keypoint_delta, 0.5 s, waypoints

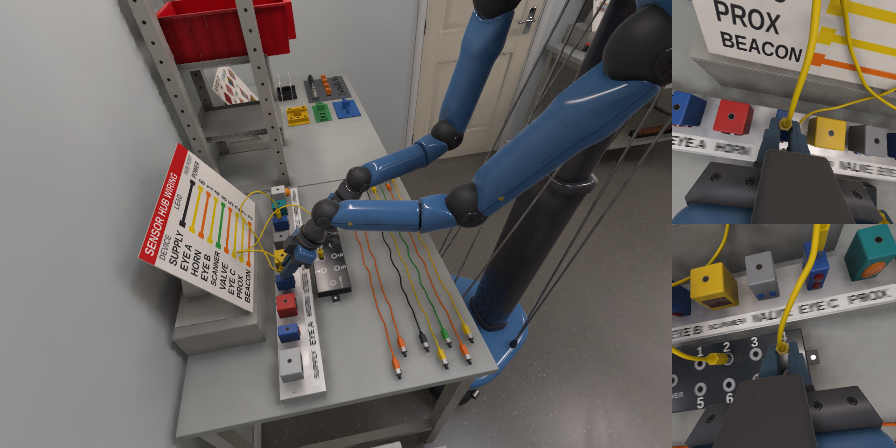R -104 758 726, -58 81 -10, -16 0 99, 16. L -188 713 535, -58 81 -10, -17 0 98, 16. Base. Camera 814, -5 71 70, 100 7 0

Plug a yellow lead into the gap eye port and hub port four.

R497506500502504515507504484 L498507499505503486500503517 B500500500
